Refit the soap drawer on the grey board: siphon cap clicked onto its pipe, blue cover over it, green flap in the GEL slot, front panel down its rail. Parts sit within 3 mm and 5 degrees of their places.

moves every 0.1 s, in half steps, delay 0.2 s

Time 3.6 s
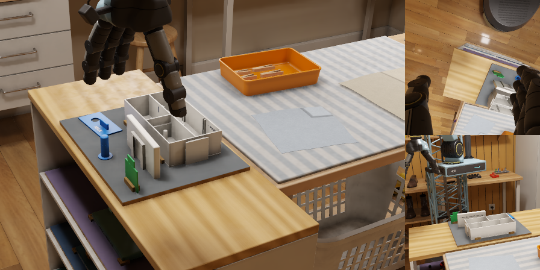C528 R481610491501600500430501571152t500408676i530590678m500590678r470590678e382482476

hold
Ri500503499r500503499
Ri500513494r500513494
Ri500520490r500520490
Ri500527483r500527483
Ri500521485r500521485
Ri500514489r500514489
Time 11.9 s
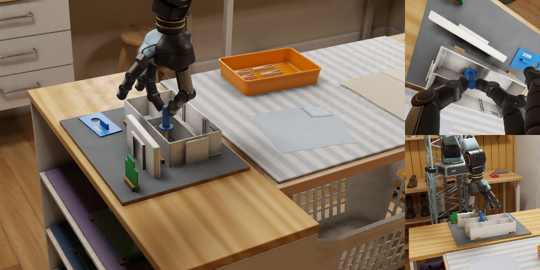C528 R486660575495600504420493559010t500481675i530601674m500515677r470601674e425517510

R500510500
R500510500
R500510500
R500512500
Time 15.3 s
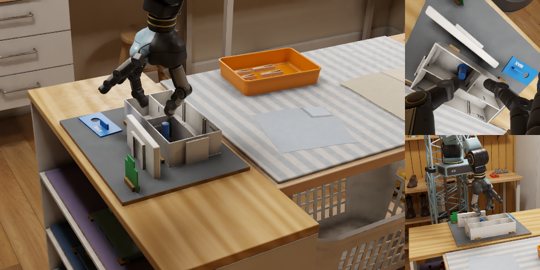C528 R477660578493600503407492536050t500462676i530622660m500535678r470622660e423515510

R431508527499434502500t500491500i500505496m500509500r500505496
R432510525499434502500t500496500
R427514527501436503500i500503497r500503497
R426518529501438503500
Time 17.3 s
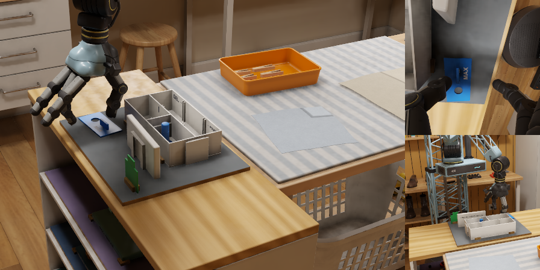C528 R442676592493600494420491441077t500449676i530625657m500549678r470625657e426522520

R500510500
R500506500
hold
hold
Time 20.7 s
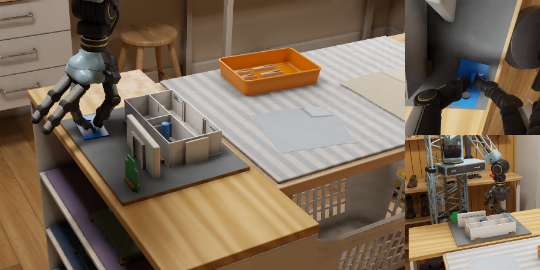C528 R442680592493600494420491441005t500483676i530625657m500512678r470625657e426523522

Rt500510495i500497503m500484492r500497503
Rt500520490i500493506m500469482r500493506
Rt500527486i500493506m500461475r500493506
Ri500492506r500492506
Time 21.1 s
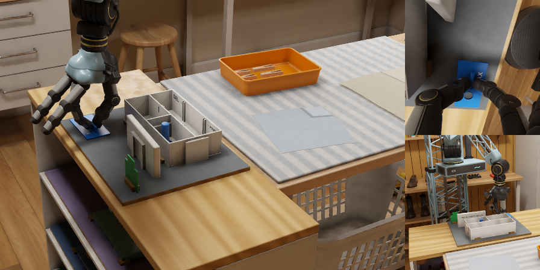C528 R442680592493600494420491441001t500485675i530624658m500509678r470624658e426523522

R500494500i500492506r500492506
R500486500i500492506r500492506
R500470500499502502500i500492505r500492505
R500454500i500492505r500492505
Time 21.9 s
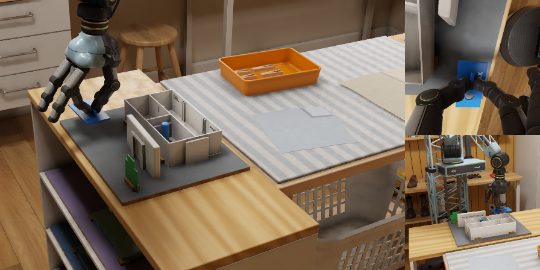C528 R443665591491599495419490443000t500487675i530603673m500509677r470603673e422516515

R580450460500506506500
R596480449500506506500
R605506448498506506500
R605514448499506504500
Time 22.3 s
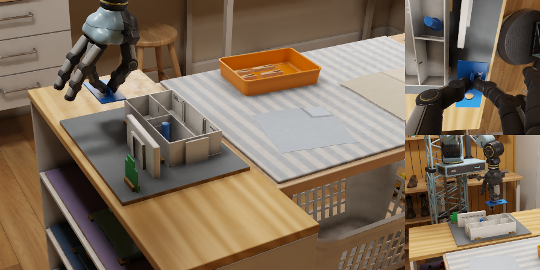C528 R456654585488599495417487446000t500487675i530599675m500509677r470599675e422513507

R600516450499506502500
R594518450499506502500
R580520458
R565520466500502500500
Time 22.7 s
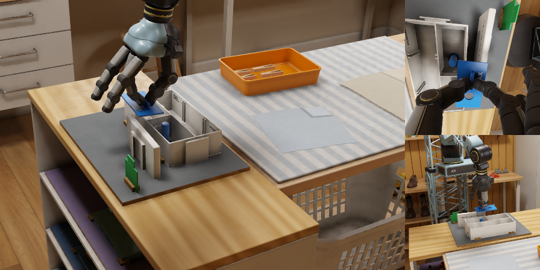C528 R480657572484599495415484451000t500487675i530599675m500509677r470599675e433524499

R544520477
R525522488
R510514495
R503504499
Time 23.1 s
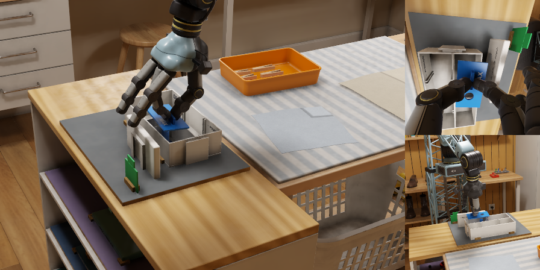C528 R490661567484599495414483451000t500487675i530599675m500509677r470599675e437529497

hold
hold
Ri500509494r500509494
Ri500515491r500515491
Ri500516490r500516490
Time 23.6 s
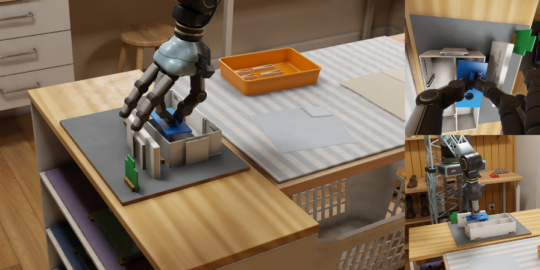C528 R491662567484599495414484451000t500487675i530599675m500509677r470599675e437530497

Ri500514489r500514489
hold
Ri500506495r500506495
hold
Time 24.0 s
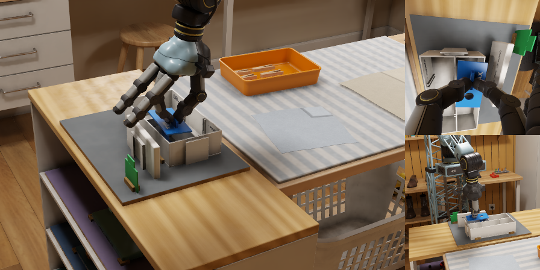C528 R491662566484599495414484451000t500487675i530617664m500509677r470617664e437530497

hold
hold
R501502498502496501500
R501506496504490501500
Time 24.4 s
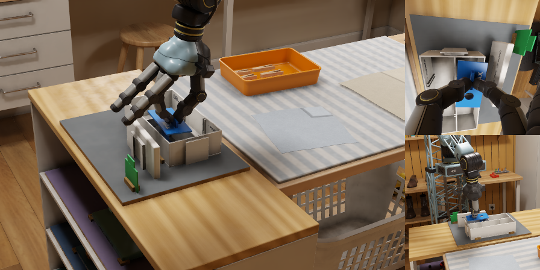C528 R491662567484599495414484451000t500487675i530622659m500509677r470622659e437530497

R504510495504490499500
R503510497
R500510500
R502508501
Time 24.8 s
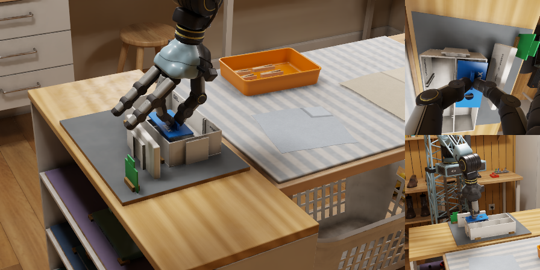C528 R492664566485599496417485446000t500487675i530622659m500509677r470622659e438532495

R503508499
R503508499
R500508500
R497510501501500496500
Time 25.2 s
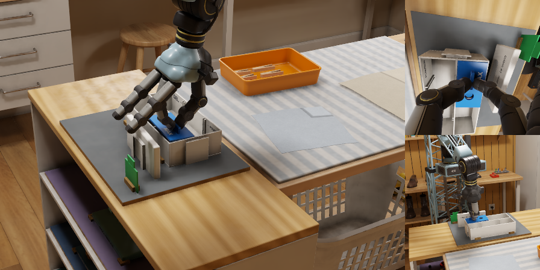C528 R492666566485599496417485446000t500487675i530622659m500509677r470622659e439533495

R494510500500500494500
R494508498501500492500
R498510499501500490500
R498512499501500492500
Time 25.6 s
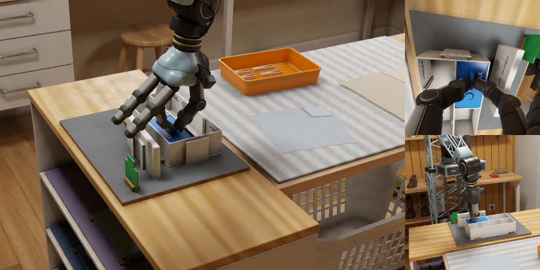C528 R492668566488599496417488446000t500487675i530622659m500509677r470622659e439532496

R497510501
R500510500
hold
hold
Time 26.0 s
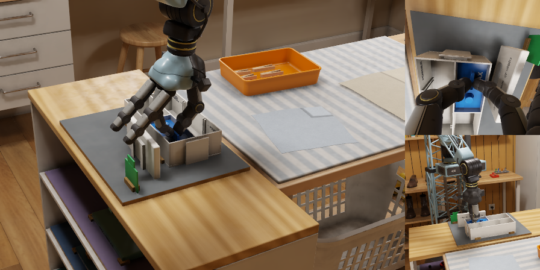C528 R491670566492600497416491446000t500487675i530622659m500509677r470622659e438531496

hold
Rt500518492i500503497m500472485r500503497
R500498500t500505498i500501499m500491497r500501499
Rt500499500i500499500m500500501r500499500
R500496500m500500499
R500488500t500500499m500500499
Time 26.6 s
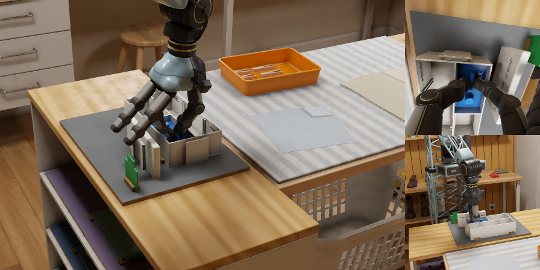C528 R491670566492600497416491446000t500486675i530622659m500509678r470622659e438531497

R500478500t500500499i500504497m500500499r500504497
R498472499t500497499m500502499
R497470497t500492500i500506495m500509500r500506495
R489468483501502503500t500491501i500505496m500510500r500505496
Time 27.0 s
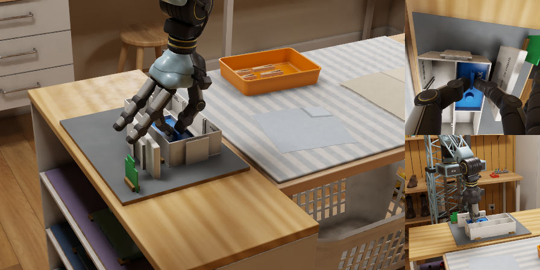C528 R492667566492600497416492446004t500484675i530618663m500512678r470618663e436529496

R479464463505504504500t500495501m500507501
R466472435510504508500t500499501r500503497
R455484416511506510500i500502498
R450490408513508511500i500503497r500503497
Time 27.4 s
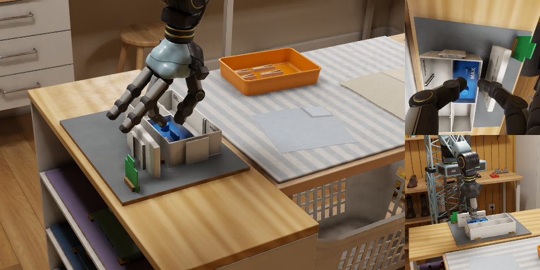C528 R488660560490600500415492447021t500477676i530622659m500520678r470622659e432522487

R450490406515508512500
R454492414514506509500r500504496
R461498429510504508500
R470510451e491502448
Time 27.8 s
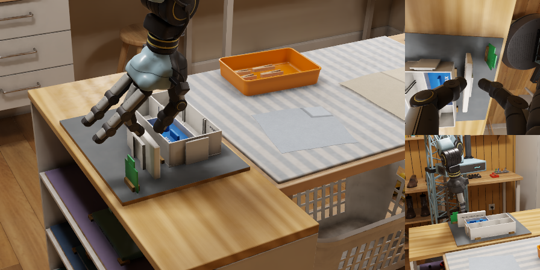C528 R479658544485598509414491451021t500477676i530622659m500521678r470622660e427517472

R483520471i500504496r500504496e504518457
R492518487r500503497
hold
hold
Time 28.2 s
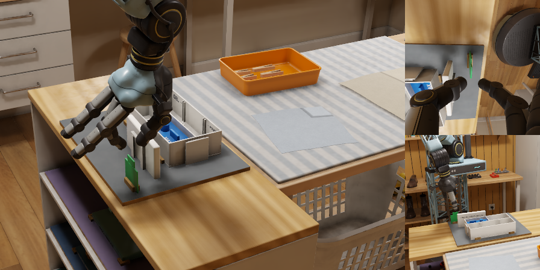C528 R473660532482597513413490452020t500477676i530622659m500521678r470622659e424516459

hold
hold
Rr500503497
R500500500
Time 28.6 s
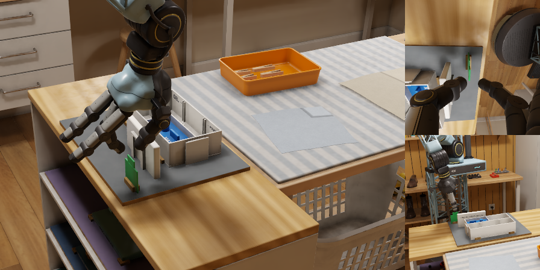C528 R472661532481597513413490452020t500477676i530622659m500521678r470621660e425517458

R503510499e510514491
R504522499500498500500r500503497e518526485
R503526499502496501500e520530486
R502524501e517526487
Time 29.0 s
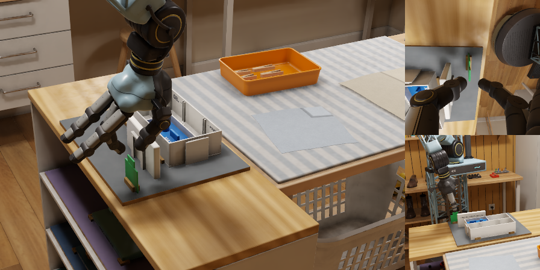C528 R472661532481597513413490452020t500477676i530622659m500521678r470620661e425518457

R500520500r500503497e514524486
R500520500e513524488
R500516500r500503497e511522487
R500512500r500503497e509518486
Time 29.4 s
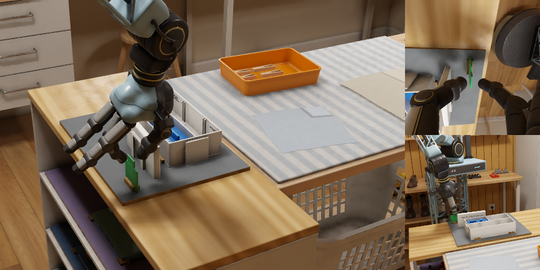C528 R473667532481597514414490450020t500477676i530622659m500521678r470618663e430525454

R498506499r500503497e505510491
Rr500504496e503504499
hold
Rr500506495
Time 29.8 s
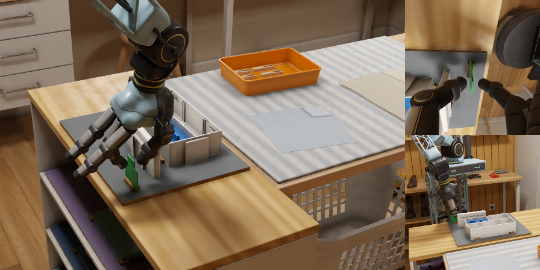C528 R473669532481597514414490450020t500477676i530622659m500521678r470616665e431527452

R500500500
hold
Rr500505496
Rr500505496
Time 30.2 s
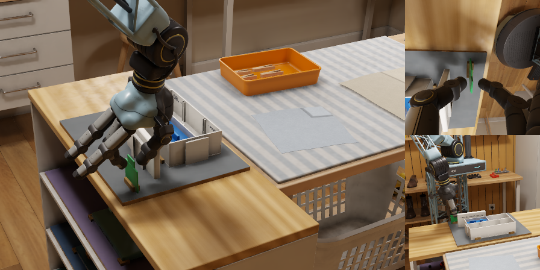C528 R473669532481597514414490450020t500477676i530622659m500521678r470618663e431527452

Rt500502500i500502498m500498500r500506494
R500502500498498499500t500505500m500495500e504508495
Rt500505500m500495500e506514489
Rt500505500i500503497m500495500r500504496
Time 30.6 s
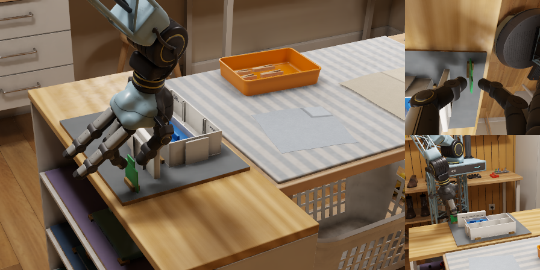C528 R473669532481597513414490450017t500479676i530621660m500519678r470621661e431528451

Rt500505500m500495500
Rt500505500m500495500
Rt500505500m500494500
Rt500505500m500494500
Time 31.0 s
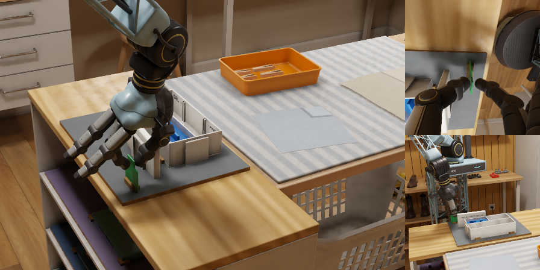C528 R473670532481597513414490450005t500485676i530621661m500513678r470620661e431529450

Rt500501499m500498499
Rt500510495i500502498m500484492r500503497
Rt500520489i500499501m500470482r500499500
R500496500t500526485i500495504m500461474r500496503
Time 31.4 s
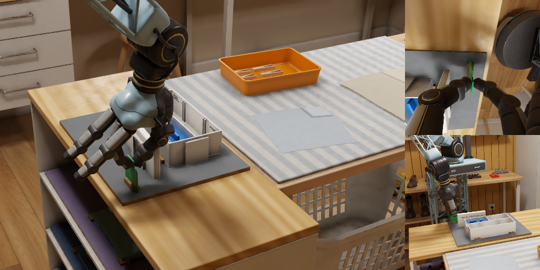C528 R473670532481597513414490450000t500488676i530620661m500509678r470619662e431529450

R500490500i500493505m500462476r500495504e499508485
R500484500t500525487i500493505r500496503e497504484
R498476499t500524487i500492505r500497502e492492493
R499462502500508500500i500492505e482474498
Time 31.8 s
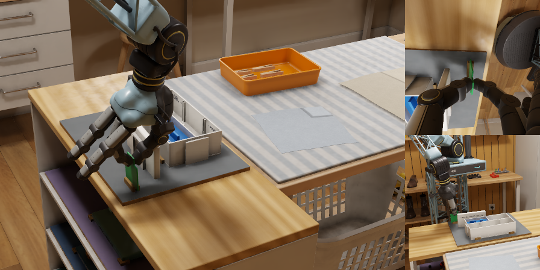C528 R473668532481597513414490449000t500489674i530614666m500508677r470611668e431530449

R500450506498516499500i500492505r500499500
R504434518498530499500i500492504r500501499
R509426539496542499500
R517434567494556500500i500495502
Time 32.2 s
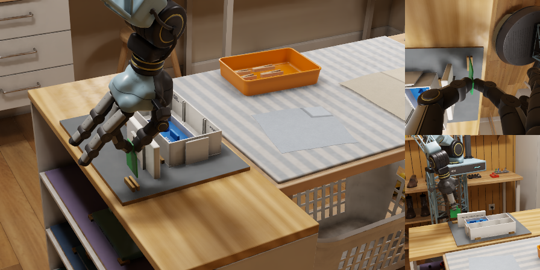C528 R473659533483598513410490457000t500489674i530605672m500508677r470605672e428525449

R521452590494566500500i500494503
R524474600494568500500
R524488600494570500500
R524494595494570500500
